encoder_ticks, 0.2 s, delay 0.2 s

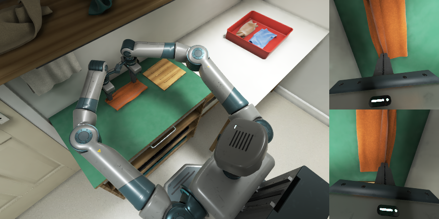R joints 107 11 -106 56 107 -86 -47, 780 -91 31, 9 0 -100, 100 -1 9, 3. L joints 102 14 -94 61 97 -91 -44, 767 93 31, 9 0 -100, -100 1 -9, 2. Torso joints 458. Base. Camera 101 275 903, 38 -36 -85, -68 -74 0
3260,2176,845,2680,3262,1075,1508,3,3210,2211,975,2738,3154,1014,1543,2,458,0,0,2048

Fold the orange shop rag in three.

3237,2137,852,2578,3286,1020,1449,6,3196,2173,978,2640,3177,972,1486,3,458,0,0,2048
